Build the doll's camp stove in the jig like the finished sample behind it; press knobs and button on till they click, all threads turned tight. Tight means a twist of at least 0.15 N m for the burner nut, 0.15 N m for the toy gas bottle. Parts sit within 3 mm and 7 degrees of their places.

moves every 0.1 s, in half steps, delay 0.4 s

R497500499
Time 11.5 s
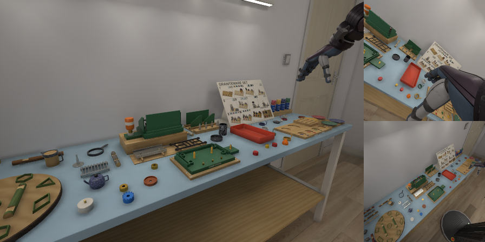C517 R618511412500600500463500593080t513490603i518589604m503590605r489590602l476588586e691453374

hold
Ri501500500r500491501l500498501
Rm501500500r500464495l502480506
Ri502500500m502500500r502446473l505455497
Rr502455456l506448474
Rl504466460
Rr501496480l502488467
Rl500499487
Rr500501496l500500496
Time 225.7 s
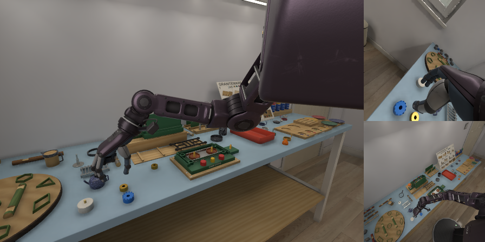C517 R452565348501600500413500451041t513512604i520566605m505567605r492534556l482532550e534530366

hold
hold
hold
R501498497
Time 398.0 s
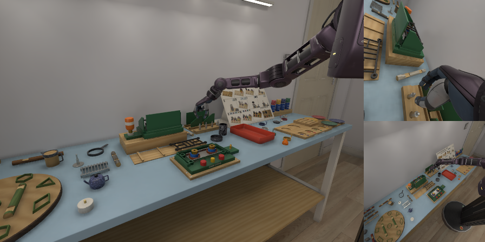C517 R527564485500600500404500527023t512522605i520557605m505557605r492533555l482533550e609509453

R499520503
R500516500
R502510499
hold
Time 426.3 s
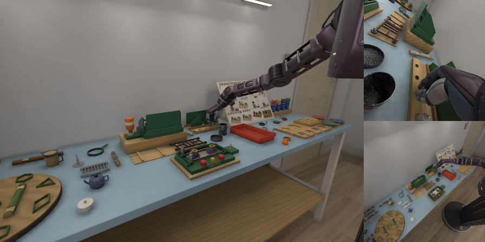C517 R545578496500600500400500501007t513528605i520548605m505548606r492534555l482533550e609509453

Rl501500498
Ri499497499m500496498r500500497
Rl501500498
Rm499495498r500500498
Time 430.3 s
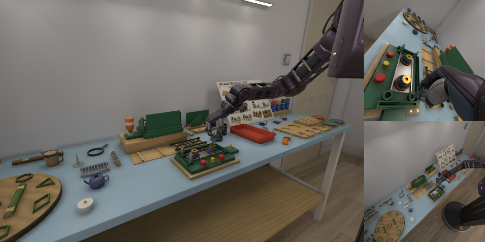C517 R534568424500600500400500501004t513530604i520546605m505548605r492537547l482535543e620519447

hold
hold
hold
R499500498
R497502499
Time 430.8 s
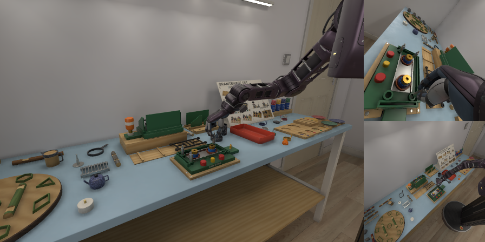C517 R534568424500600500400500501004t512530605i520546605m505548605r492537547l482535543e620519447

hold
hold
hold
R502502499
R503506498
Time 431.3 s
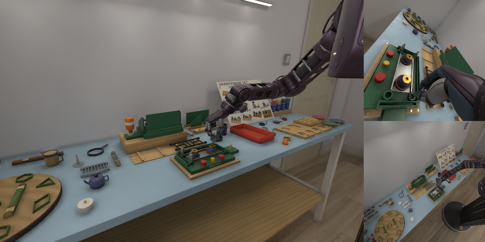C517 R534569424500600500400500501004t512530605i520546605m505548605r492537547l482535543e620519447

R503514498
R503518498
R501518497
R499514498
R499508498
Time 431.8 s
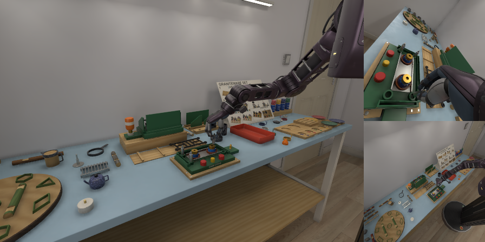C517 R535569424500600500400500500004t512530605i520546605m505548605r492537547l482535543e621519447

hold
hold
R501500497
hold
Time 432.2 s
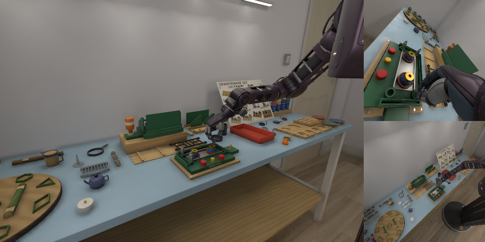C517 R535573424500600500400500501004t512530605i520546605m505548605r492537547l482535543e621520446

hold
R499504498
R499506498
R499506498
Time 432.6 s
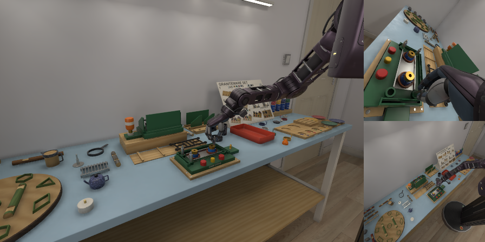C517 R535573424500600500400500501004t512530605i520546605m505548605r492537547l482535543e621520446

R501504497t500504499i500499500m500497499
Rt500499500i500499500m500499500
Rt500498500i500502500m500502500
R499500498t500496500i500504500m500504500
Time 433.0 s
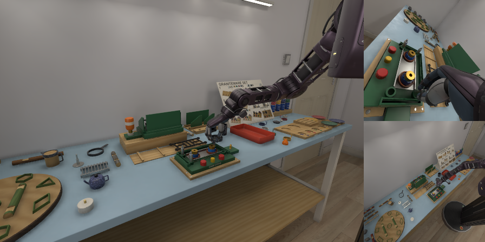C517 R535574424500600500400500501004t512530605i520546605m505548605r492537547l482535543e621521445

Rt500492500i501510500m500509500r500500501l500500501
Rt500493500i500509500m500508500r500497503l500499503
Rt500496500m500505500r500499503
Rr500498505l501499505
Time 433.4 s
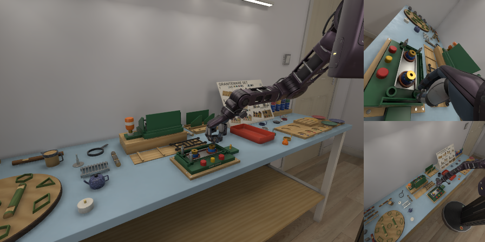C517 R535574424500600500400500501008t512527605i520548605m505550605r492537547l482535543e621521445

Rr500499504
Rr500499504l501499503
hold
Rr500500502l500500501
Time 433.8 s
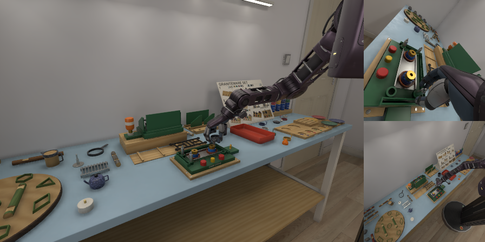C517 R535574424500600500400500501022t512521605i520556605m505557605r492535550l482534546e621521445

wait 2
R501486497
R501470502t501500500
R505454518500502500500
R511452541500504500500
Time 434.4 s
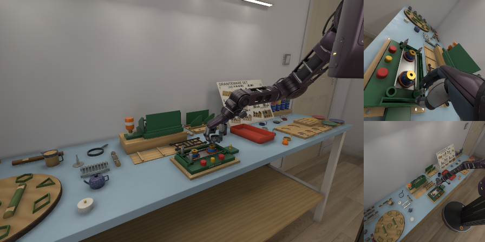C517 R535574424500600500400500501022t512521605i520557605m505557605r492534555l482533550e621521445

R518462572500508500500
R526478598500510500500
R532492614500512500500
R533496620500512500500
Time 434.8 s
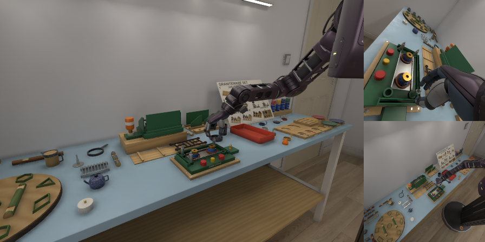C517 R536567427500600500400500502022t513521605i520557605m505557605r492534556l482533550e622517448

R532498621500512500500e531450527
R532498621501512502500e523456523
R533498623503512501500
R533498620502512499500
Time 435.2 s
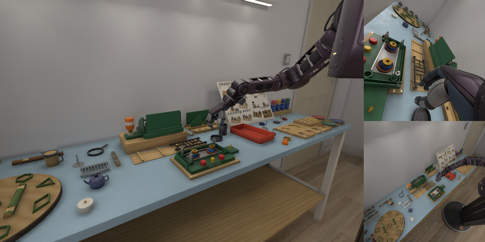C517 R540565444500600500400500507022t513521605i520557605m505557605r492534556l482533550e628511453

R532496621500512500500
R533498620500512500500
R532498618500512500500
R532500614502512499500
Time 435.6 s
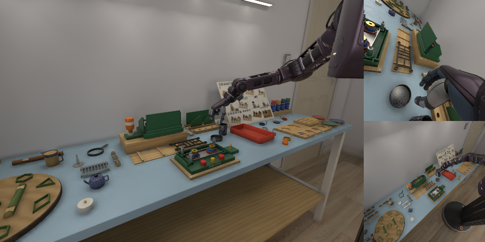C517 R547564470500600500401500516022t513521605i520557605m505557605r492534556l482533550e633502458

R525508597502510499500
R518520570503508501500
R510524539
R506524515
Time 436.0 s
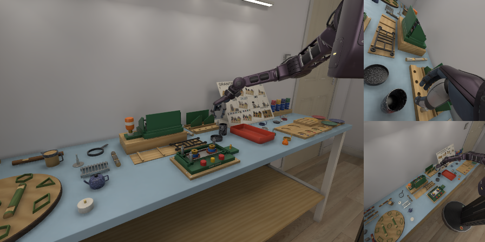C517 R553564493500600499403500524022t513521605i520557605m505557605r492534556l482533550e631500459

R501516502
hold
hold
hold
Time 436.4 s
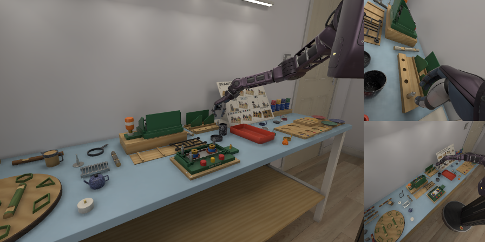C517 R555568503500600500404500527022t513521605i520557605m505557605r492534556l482533550e627502458

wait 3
R501498497
hold
R501496497
hold
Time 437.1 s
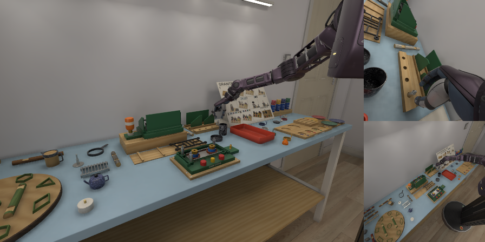C517 R555569503500600501404500527022t513521605i520557605m505557605r492534556l482533550e625503458

hold
R501498497
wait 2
R498504494
R496510491
R494520487
R495526489
R497530492
R499530496
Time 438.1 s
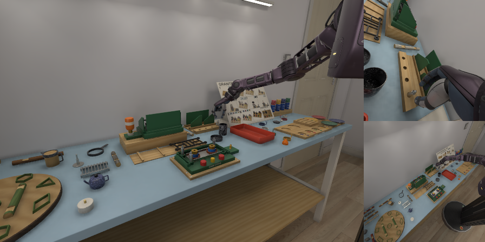C517 R555569503500600501404500527022t513521605i520557605m505557605r492534556l482533550e626503458

R501526497
R501518497
R501508497
hold
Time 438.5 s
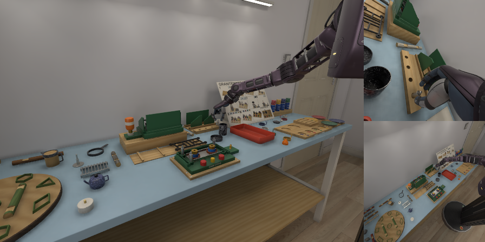C517 R554574502500600500404500527022t513521605i520557605m505557605r492534556l482533550e624505457

hold
Rt500506500i500496501m500495500
hold
Rt500506500i500495500m500494500
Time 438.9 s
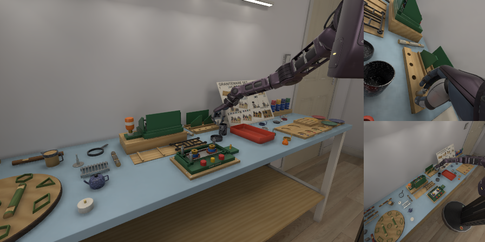C517 R554578501500600500404500527022t513521605i520557605m505557605r492534556l482533550e622508455

Rt500506500i500493500m500494500
Rt500506500i500493500m500494500
Rt500506500i500494500m500494500
Rt500501499i500493499m500499499
Rt500506498i499497499m500497498r500500499
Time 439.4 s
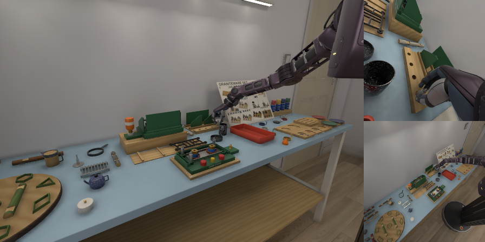C517 R554578501500600501404500527013t513527605i520553606m505552606r492534556l482533550e622508455

Rt500511496i499497498m500495497r500500498l500500498
Rt500510497i499499499m500496498r500500497
Rt500508497
Rt500507498m500495498r500500498l501500498
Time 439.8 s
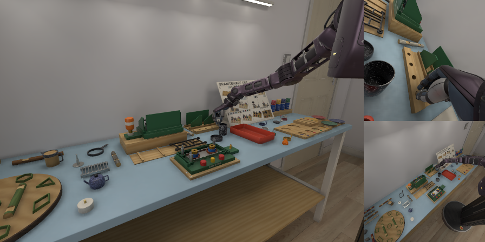C517 R554578501500600501404500527005t513529606i521546606m505549607r492534556l482533550e622508455

Ri499497499r500500498
hold
Rr500501498l500500498
hold
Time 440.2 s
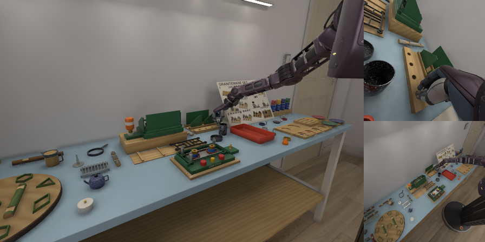C517 R555578501500600501404500527004t513531605i520546606m505549606r492534553l482533548e622508455

hold
R501490497
R501478497
R500454493500498500500
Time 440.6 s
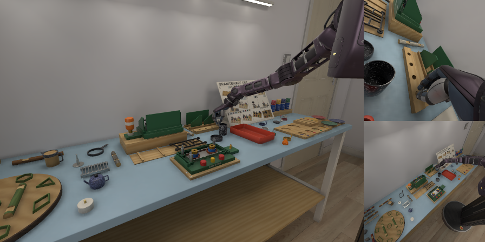C517 R555578501500600501404500527004t513531605i520546606m505549606r492534550l482533545e622508455

R497436485500496500500
R495424460500490500500
R491430434500484500500r499501499l500501500e548454518
R487448402500476500500t501508498e544466511
R483472383497472499500t501509497m500494497r500501498l500501499e534480504
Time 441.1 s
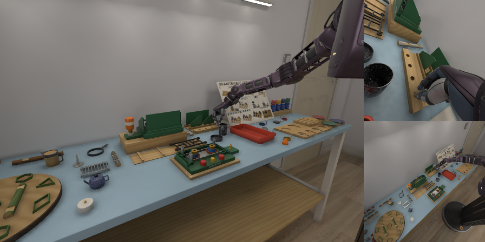C517 R554575501500600501404500527004t513531605i520546606m505549606r492535550l482533545e624506456

R481488373497470499500t501510497i499496499
R482498370497468499500l500501498
R480500371500468500500r500501499
R482502370500468500500
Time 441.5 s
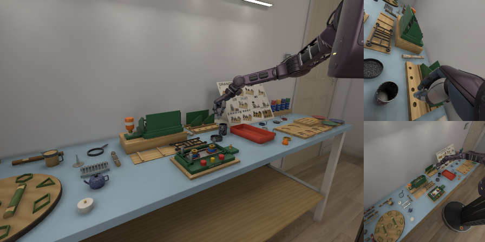C517 R553562491500600501402500518004t513531605i520546606m505549606r491535549l482534545e632498459

R480502371500468500500
R480504371500468500500
R479504369497468499500
R481506373497468499500t500507498i500498499m499495498
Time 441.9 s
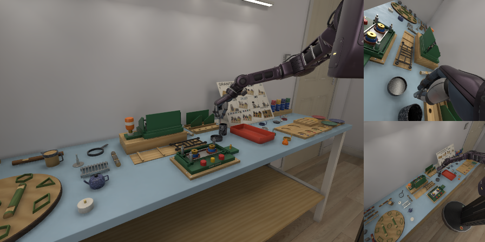C517 R549561465500600501400500495003t513531605i520546606m505549606r492536548l482535543e635499459

R481510373500468500500r500499500l500500501
R482514374500468500500r500499501
R483522383500470500500i499498499m500495498
R485528399500474500500
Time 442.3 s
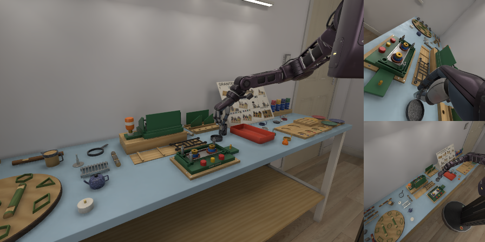C517 R546561444500600501403500478003t513531605i520546606m506549606r492536548l482535543e633503457

R489528427500482500500
R495522457
R499514481500496500500
hold
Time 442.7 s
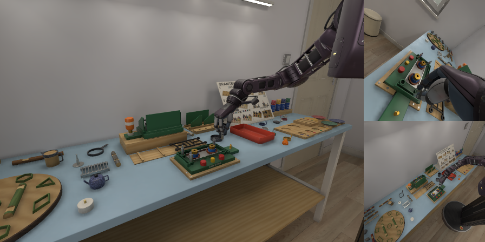C517 R543564421500600501409500458003t513531605i520546605m505549606r492536548l482535544e625510453

hold
hold
hold
hold
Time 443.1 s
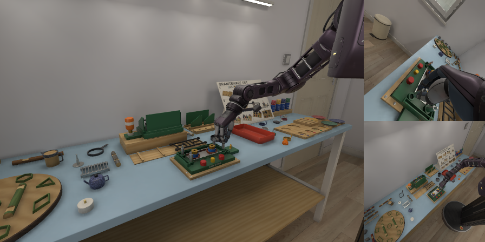C517 R542569411500600501413500451004t513531605i520546605m505549606r492536549l482535544e621515450

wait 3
R497500499
hold
hold
R501500497
hold
hold
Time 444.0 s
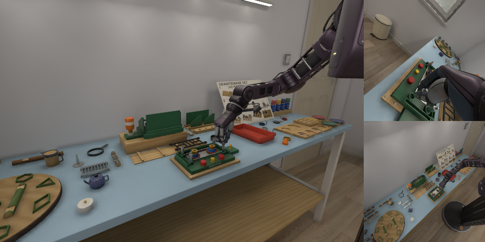C517 R542569411500600501413500450004t513531605i520546605m505549606r492536549l482535544e621515450

R502504499
R502506499t499507498l501499501
R503512498
R503516498
R502518496
R501516497
hold
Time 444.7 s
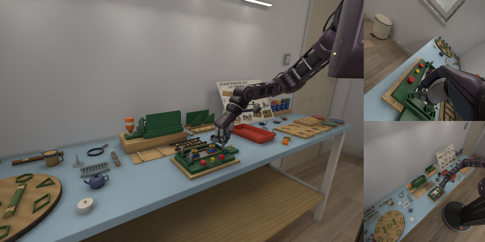C517 R542570411500600501413500450004t513531605i520546605m505549606r492535549l482534544e621516450

hold
hold
R501502497
R501504497
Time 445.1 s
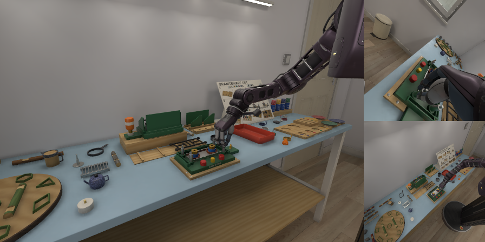C517 R542572411500600501413500450004t513531605i520546605m505549606r492535549l482534545e622517449

R501506497
R500506500t500505498i500499500m500496498
Rt500502500m500499500
Rt500499500i500501500m500501500
Rt500497500i500503500m500503500
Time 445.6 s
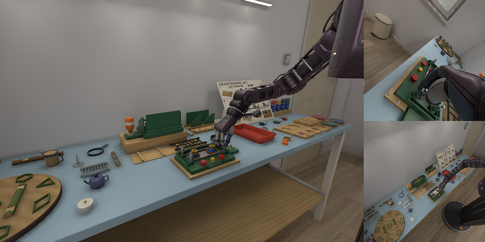C517 R542573411500600501413500450004t513531605i520546605m505549606r492535549l482534545e622517449

Rt500495500i500506500m500505500
Rt500490499i500511499m500509499r500500502l500500501
Rt500493500i500508500m500506500r500500503l500500503
Rm500503500r500500503
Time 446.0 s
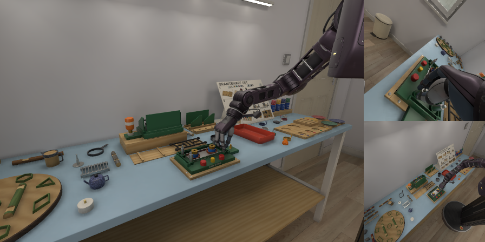C517 R542574411500600501413500450005t513530605i520546606m505550606r492535549l482534545e622517449

Rt500499500r499500503l500500503
Rm500499500
Rt500501500r500500502
Rl500500501
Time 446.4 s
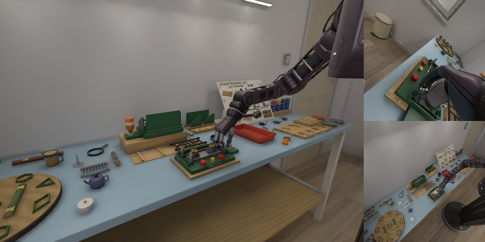C517 R542574411500600501413500450021t513522605i520556605m505557605r492535550l482534546e622517449

hold
Rr500499501
Rl500499501
hold
R501492497r500499501
R501482497
R497466507500504500500t500501500i500498500m500499500
R495454521500512500500
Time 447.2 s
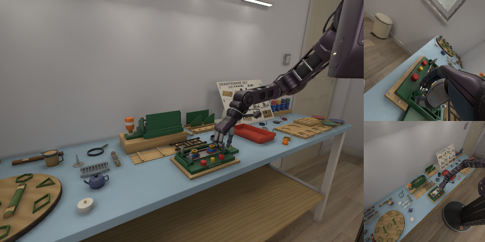C517 R542574411500600501413500450022t513522605i520557606m505557606r492535555l482533550e622517449

R489454548500526500500
R484466576500540500500
R480482598500550500500
R478492610500556500500
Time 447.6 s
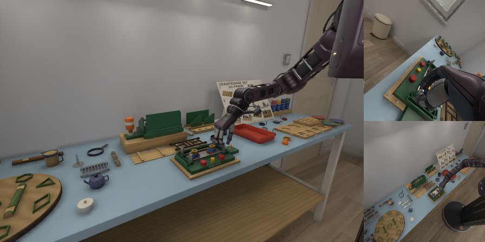C517 R542570412500600501412500452021t513522605i520556606m505557606r492534556l482533550e622516449

R478494614500558500500e506488508
R477494615500558500500
R477494615501558502500
R477494615501558502500
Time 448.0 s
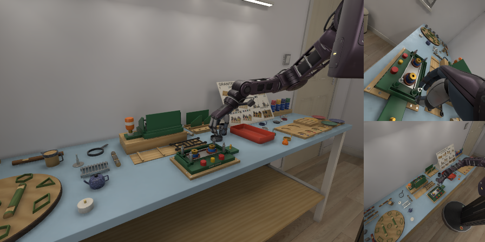C517 R539564427500600500403500476020t513523605i520555606m505556606r492534556l482533550e624513452

R478494614502560499500
R478494614502560499500
R477496615502560499500
R477496612501558502500
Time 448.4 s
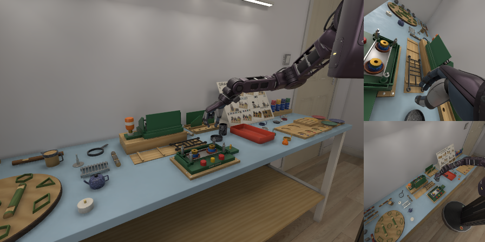C517 R535563448500600500401500514020t513523605i520555606m505556606r492534556l482533550e624511453

R477494615503558501500
R477494615503560501500
R478496607502556499500
R480500598502552499500
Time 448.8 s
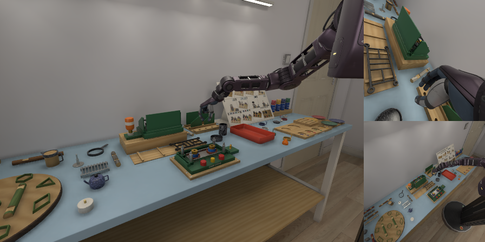C517 R531563470501600500413501550020t513523605i520555606m505556606r492534556l482533550e619512452

R485506573502538499500
R490510546503524501500
R495510518503512501500
hold
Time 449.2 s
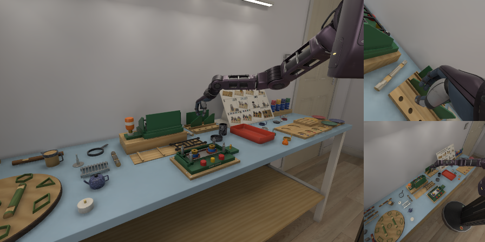C517 R527562492500600499437501578020t513523605i520555606m505556606r492534556l482533550e606511451

hold
R501498497
hold
hold
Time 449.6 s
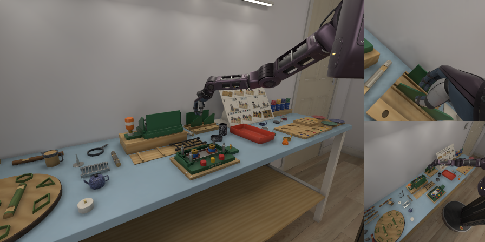C517 R525564500500600500450500587020t513523605i520555606m505556606r492534556l482533550e596509448

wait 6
R497500502
R495502506
R493512507
R496522505
R498530501
R499532498
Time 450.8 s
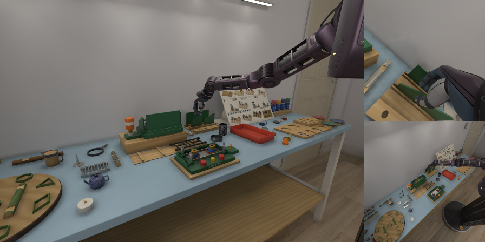C517 R525564501500600500450500587020t513523605i520555606m505556606r492534556l482533550e595509448

R501526497
R501520497
hold
R501502497
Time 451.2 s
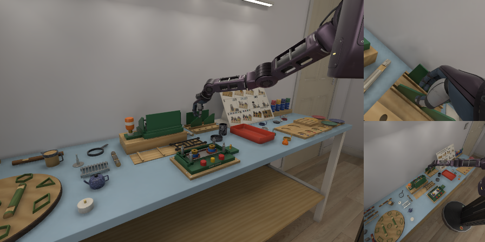C517 R524568502500600500450500587020t513523605i520555606m505556606r492534556l482533550e591508447

hold
Rt500506500i500494500m500494500
hold
Ri500494500m500494500
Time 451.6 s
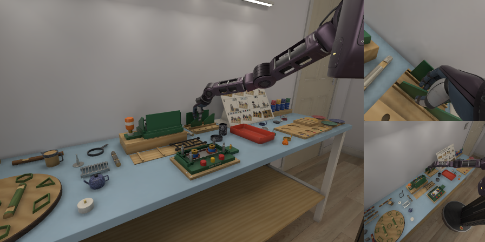C517 R524572502500600500450500587020t513523605i520555606m505556606r492534556l482533550e589509445

Rt500506500i500494500m500494500
Rt499505500i500494500m500494500
Rt499505500i500493500m500494500
Rt500506499m500495499
Rt502519492i497491496m500492495r500500499l501500499
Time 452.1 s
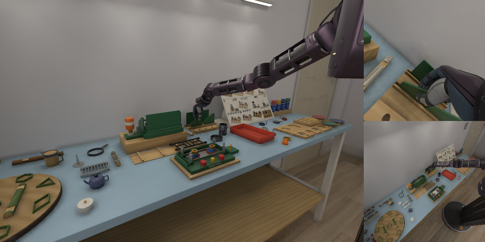C517 R524572502500600500450500587009t513528605i520550606m505550606r492534556l482533550e589509445

Rt505536478i495483490m499485489r500500497l501500498
Rt508545465i493477485m498479484
Rt508542467i494476485l501500498
Ri494475485m498477484r500500498l501500498
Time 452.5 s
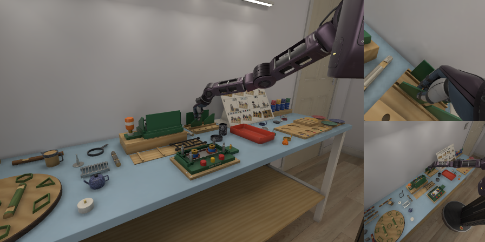C517 R524572502500600500450500587001t513531605i521545606m505545606r492534556l482533550e589509445

Rt508541468r500500498
Rr500500498l500500498
hold
R501490497r500500498l500500498
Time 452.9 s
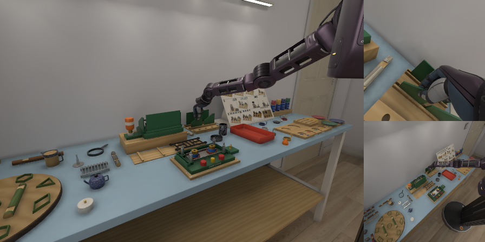C517 R524572502500600500450500587000t513535604i520545605m505545605r492534553l483533548e589509445

R502478496
R500456493500498500500
R498438482500494500500r500501498l500501499
R492426460500484500500e548492528
